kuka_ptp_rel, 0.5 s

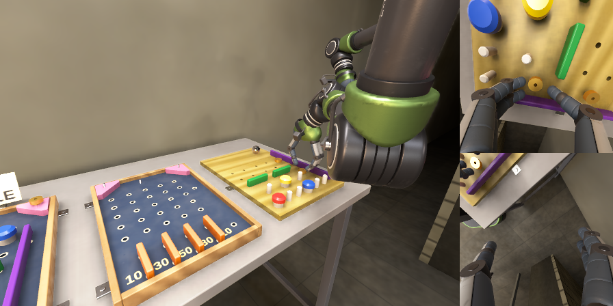R joints -14 73 3 10 -115 15, 685 -52 185, 0 0 -100, 100 0 0, 126, tips 0 -75 146, 12 74 147, -12 74 147. L joints -20 5 97 -34 -80 -121, 528 127 38, 0 0 -100, 77 64 0, 34, tips 0 26 145, 12 -25 146, -12 -25 147. Torso joints 723. Base. Camera -129 412 336, 93 -5 -36, -5 -100 0

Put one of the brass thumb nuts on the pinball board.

L: PTP_REL {A1 0.20, A2 -0.07, A3 -2.68, A4 -0.23, A5 2.37, A6 1.41}
L: GRIP(34.8)
